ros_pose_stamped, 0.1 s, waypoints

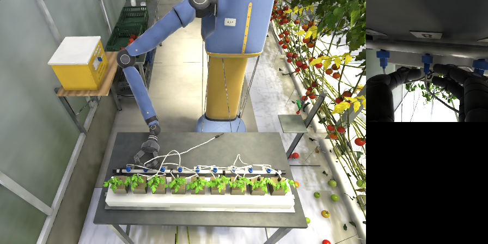R 872 -537 855, 99 -10 -12, 10 99 -2, 23, tips 0 -24 159, 15 22 160, -15 22 160. Base. Camera 1513 -217 2056, -64 -8 -77, -7 100 -4
pose: {position: {x: 0.8715, y: -0.5372, z: 0.8546}, orientation: {x: 0.030, y: 0.747, z: -0.043, w: 0.663}}
gripper: {position: 0.0229}
thumb: {thumb_x: 0.0000, thumb_y: -0.0235, thumb_z: 0.1585}
index: {index_x: 0.0152, index_y: 0.0218, index_z: 0.1604}
middle: {middle_x: -0.0152, middle_y: 0.0219, middle_z: 0.1602}
base: {forward: 0.0000, left: 0.0000, turn_left: 0.000}

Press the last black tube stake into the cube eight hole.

pose: {position: {x: 0.8405, y: -0.5343, z: 0.8629}, orientation: {x: 0.030, y: 0.747, z: -0.043, w: 0.663}}
gripper: {position: 0.0227}
thumb: {thumb_x: 0.0000, thumb_y: -0.0240, thumb_z: 0.1590}
index: {index_x: 0.0152, index_y: 0.0221, index_z: 0.1606}
middle: {middle_x: -0.0152, middle_y: 0.0212, middle_z: 0.1602}
